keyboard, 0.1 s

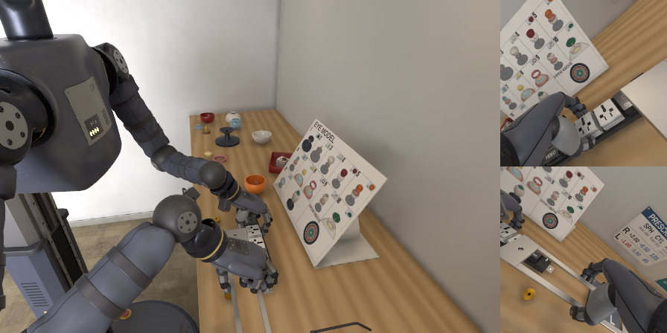R -13 474 372, 0 100 -1, 98 0 19, 52, tips 16 13 124, 23 81 126, 6 81 126, -10 43 56, -22 42 51. L 6 568 631, 0 100 0, -98 0 -19, 38, tips 15 -20 124, 24 -73 125, 7 -73 126, -10 -43 56, -22 -42 51. Base. Camera 610, 0 49 87, 100 1 0

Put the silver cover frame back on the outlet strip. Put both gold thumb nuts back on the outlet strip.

R> x15 L> f1 x14
